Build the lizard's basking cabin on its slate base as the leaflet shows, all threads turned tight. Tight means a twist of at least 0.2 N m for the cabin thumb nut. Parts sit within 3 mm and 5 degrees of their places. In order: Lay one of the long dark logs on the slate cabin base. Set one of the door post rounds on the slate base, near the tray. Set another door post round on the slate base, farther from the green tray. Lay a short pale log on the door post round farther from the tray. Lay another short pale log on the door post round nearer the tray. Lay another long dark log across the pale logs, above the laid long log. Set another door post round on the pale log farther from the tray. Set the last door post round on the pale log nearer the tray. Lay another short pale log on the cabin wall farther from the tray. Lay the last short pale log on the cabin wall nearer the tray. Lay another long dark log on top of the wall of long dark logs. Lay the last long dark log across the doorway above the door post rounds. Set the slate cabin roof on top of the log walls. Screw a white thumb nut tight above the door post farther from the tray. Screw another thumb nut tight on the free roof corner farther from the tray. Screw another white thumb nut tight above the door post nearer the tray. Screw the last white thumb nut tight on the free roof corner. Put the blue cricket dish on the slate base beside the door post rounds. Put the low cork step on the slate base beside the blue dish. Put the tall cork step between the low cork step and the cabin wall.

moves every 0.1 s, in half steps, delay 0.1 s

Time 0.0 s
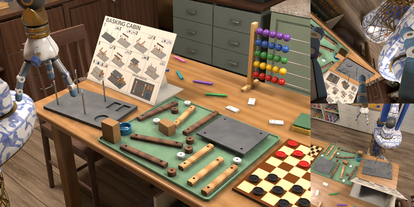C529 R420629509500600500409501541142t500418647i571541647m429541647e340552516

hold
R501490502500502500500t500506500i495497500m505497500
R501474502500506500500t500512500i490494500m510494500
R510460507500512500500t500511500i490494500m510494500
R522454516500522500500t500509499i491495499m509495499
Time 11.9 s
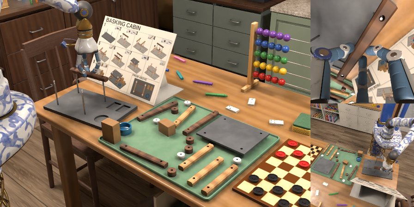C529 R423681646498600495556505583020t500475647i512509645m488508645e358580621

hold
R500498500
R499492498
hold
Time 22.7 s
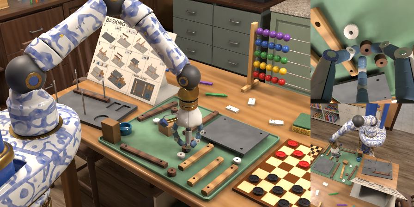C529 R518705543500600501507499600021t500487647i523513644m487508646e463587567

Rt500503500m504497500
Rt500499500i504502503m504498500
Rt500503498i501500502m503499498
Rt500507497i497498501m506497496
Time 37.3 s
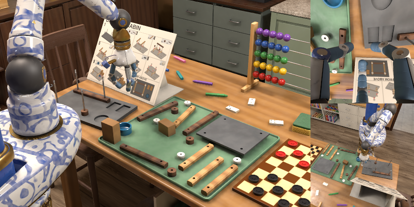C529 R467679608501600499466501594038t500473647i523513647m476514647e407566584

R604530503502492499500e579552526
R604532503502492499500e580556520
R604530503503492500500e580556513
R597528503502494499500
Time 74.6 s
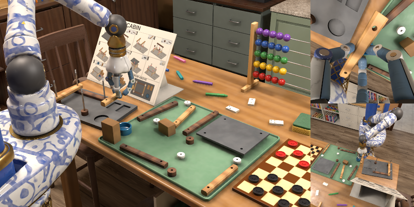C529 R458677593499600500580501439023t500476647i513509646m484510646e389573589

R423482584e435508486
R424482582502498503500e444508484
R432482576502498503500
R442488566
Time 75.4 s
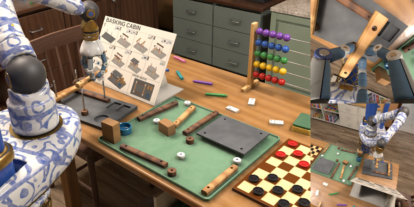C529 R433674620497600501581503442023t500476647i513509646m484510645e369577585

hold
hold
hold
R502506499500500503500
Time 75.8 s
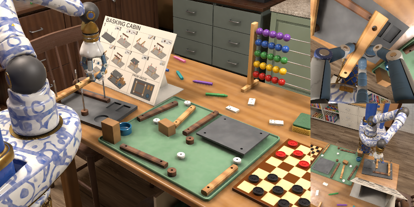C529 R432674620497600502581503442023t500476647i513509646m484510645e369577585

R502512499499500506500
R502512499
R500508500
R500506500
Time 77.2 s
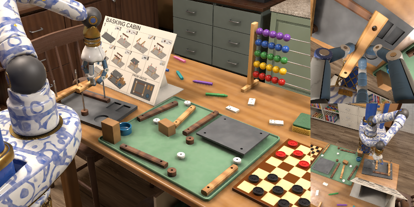C529 R433679620495600501581505442023t500476647i513509646m484510645e372578588

R502510499
R502510499
R500510500
R498508501
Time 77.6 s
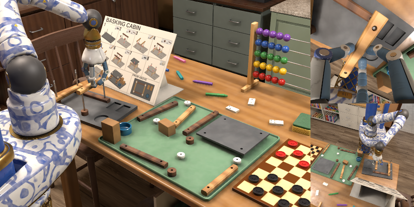C529 R433681620495600501581505442023t500476647i513509646m484510645e372579589

R500504500
hold
hold
hold
R500516500e497516510
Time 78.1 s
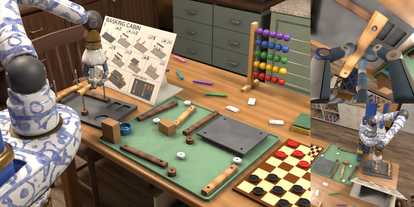C529 R433682620495600501581505442023t500476647i513509646m484510645e372580589

R500536500
R500554500
R500560500
R499554498
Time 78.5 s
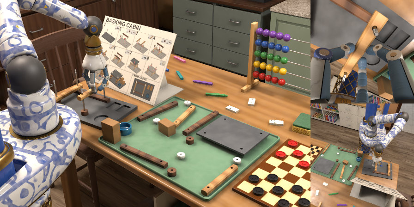C529 R433689620494600501581505442023t500476647i513509646m484510645e373584592

R500544500
R500530500
R500520500t500506498i499496499m499497500
R499510498t500502500i500498500m500499500
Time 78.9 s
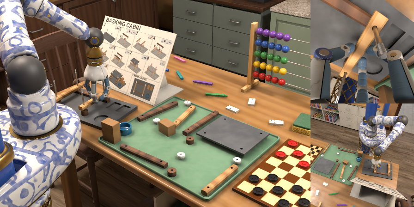C529 R433699620494600501581505442023t500476647i513509646m484510645e375589596

Rt500499500i501500500m499500500
Rt500499500i502501500m499501500
Rt500498499m498501500
Rt500498499i503501500m497501500
Rt500495499i507503500m494503500
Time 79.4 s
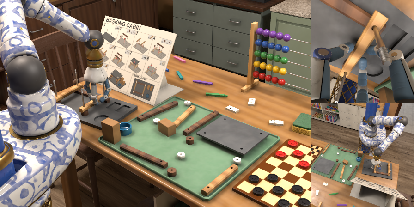C529 R433700620494600501581505442026t500473647i514510646m484511646e375589596

Ri511505500m492504500
Rt500498500m493503501
Rt500501500
hold
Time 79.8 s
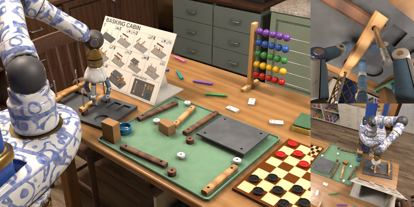C529 R433700620494600501581505442041t500469646i523514646m476514646e375589596

Rm499501500
hold
Ri501500500
hold
R500498500
R500484500e492496496
R504466499t500499500i501500500m499500500e493488490
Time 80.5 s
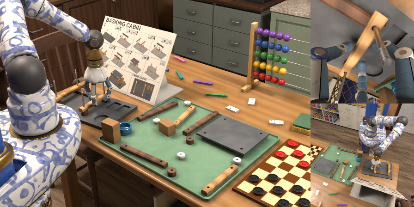C529 R433700620494600501581505442044t500470646i526515646m474515646e375589596

R521454495500502500500
R544450492499506498500
R573460488499508498500
R595476484499510498500e563504521
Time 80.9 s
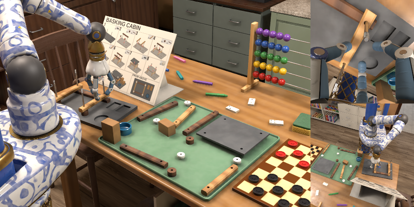C529 R437691619495600501580505440046t500469646i527515646m473515646e376585594

R607488480499514498500e572516526
R612494479498516497500e577522527
R610496481499516496500e579522523
R610498481499516496500e580524518
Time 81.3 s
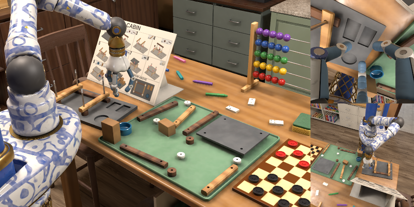C529 R458688616496600500574503433046t500469646i527515646m473515646e391588599

R609500479499514496500e582528514
R607502480499514496500e584530510
R596510481500512497500e576530506
R581518485500510497500
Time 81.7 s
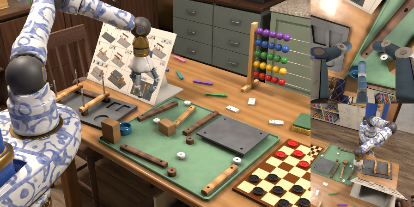C529 R482688612498600500566501425046t500469646i527515646m473515646e408593602

R556524491500506497500
R532526496500504497500
R513518498
hold
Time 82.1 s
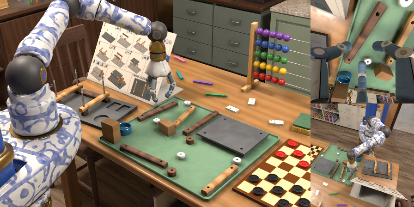C529 R494692610499600499562500422046t500469646i527515646m473515646e420599603

R500500500
hold
hold
hold
R500520500
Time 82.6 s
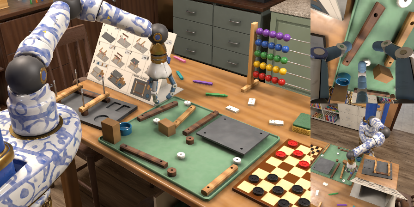C529 R495693609500600500562500422046t500469646i527515646m473515646e420600603

R500542500
R500554500
R499552498e506532508
R499540498
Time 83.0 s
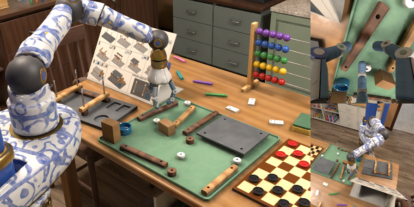C529 R495701609500600499562500422046t500469646i527515646m473515646e422603604

R500528500
R500514500
hold
hold
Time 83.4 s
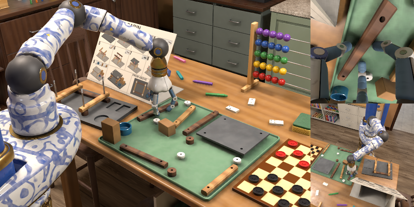C529 R495707609500600499562500422046t500469646i527515646m473515646e423608605

Rt500502500i498499500m502499500
Rt500505500i496498500m504498500
hold
Rt500504500i496498500m504498500
Rt500504500i496498500m504498500
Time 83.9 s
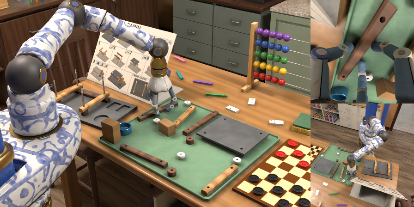C529 R495707609500600500562500422039t500473646i524514646m476514646e423608605

Rt500504500i496498500m504498500
Rt500505500i496498500m504498500
Rt500499500i496497500m504497500
Ri496497500m499500500
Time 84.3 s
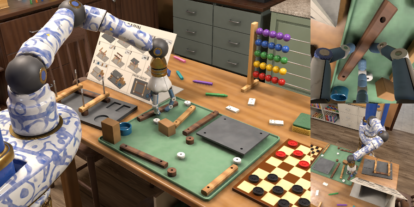C529 R495707609500600500562500422031t500476647i520512647m480512647e423608605

Ri496497500
Ri496497500
Rt500505498i497497498m505497498
Rt500508497i494495496m510494496
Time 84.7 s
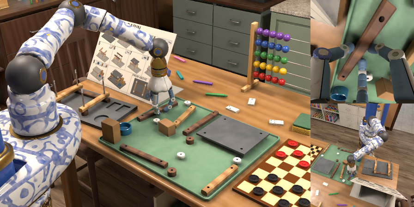C529 R495707609500600500562500422030t500474647i516510647m480512647e423608605

hold
Rm505496498
Ri498496498m500497500
Rm499496500
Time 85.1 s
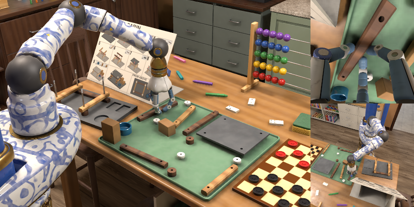C529 R495707609500600500562500422022t500476646i513509645m487510644e423608605

Ri499495499
hold
R500498500
R500484500
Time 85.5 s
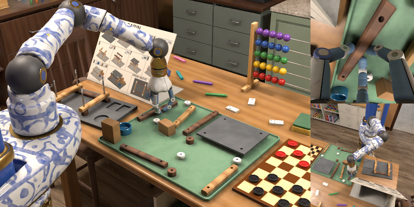C529 R495707609500600500562500422023t500476646i513509645m486510645e423608605

R500466500500502500500
R500444500500506500500i500494499m499495500
R500426500500512500500e482464493
R492408503500522500500e474458492
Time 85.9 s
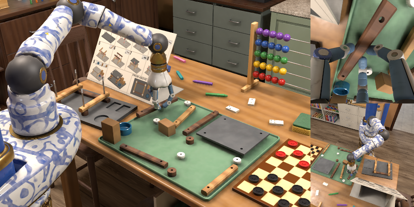C529 R495700609500600500561500420023t500475646i513509645m486509645e421603604

R485398506500530500500e466454491
R468404514501536502500e456454491
R451420521501540502500e445462493
R434442529500540503500e435474496
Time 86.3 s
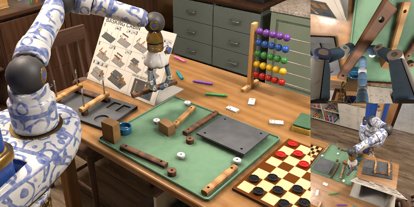C529 R492681611500600501544501410023t500475646i514509645m486509646e414594602

R425462533500540503500e429484498
R422480536500538503500e426494498
R419490535501538502500e426500498
R419498535500538500500
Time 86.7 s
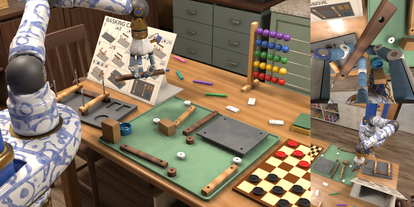C529 R477672617500600501516501401023t500475646i514509645m486509646e399590601

R419500535500540500500
R419500535501540502500
R419500535501538502500
R417500536501538502500e430514487
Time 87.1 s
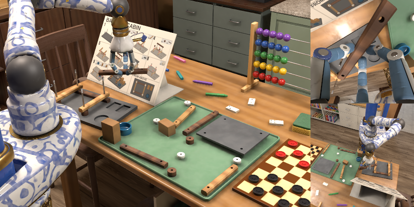C529 R460671625501600502488502401023t500475646i514509645m486509646e384591599

R414500539501538502500e432520486
R408500541501538502500e431518481
R404500541501538502500e433516477
R410500539500534500500e441516477
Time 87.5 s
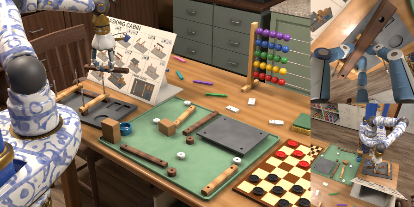C529 R441671633501600503461503408023t500475646i514509645m486509646e369594596

R419502535500528500500e449516478
R447510522501518502500
R474520512501508502500
R494516505
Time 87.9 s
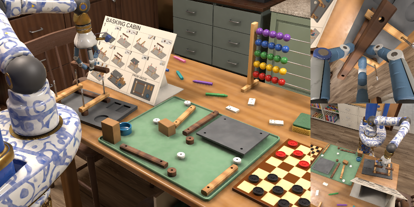C529 R425672640502600503443504418023t500475646i514509645m486509646e358597592

R498506501
hold
hold
hold
R500504500500500503500
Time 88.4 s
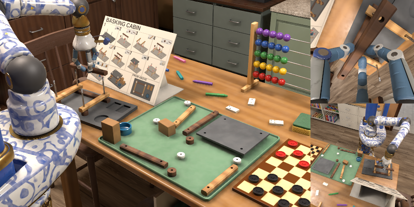C529 R424675640502600503442504418023t500475646i514509645m486509646e358598592

R500508500499498506500
R500510500499498506500
R499508498
R499508498
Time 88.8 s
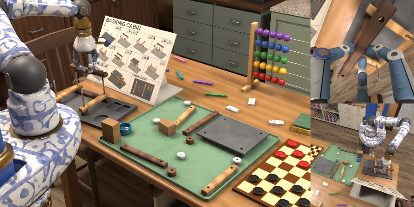C529 R424676640499600503443501418023t500475646i514509645m486509646e359598593

R502508499
R502508499
R500508500
hold
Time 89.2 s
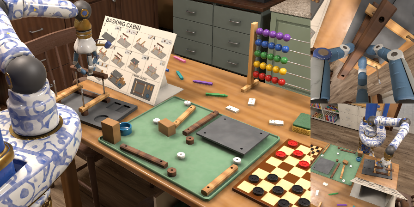C529 R424678640498600503443501418023t500475646i514509645m486509646e359599593

hold
hold
R502506499
R502510499503500500500
R500510500
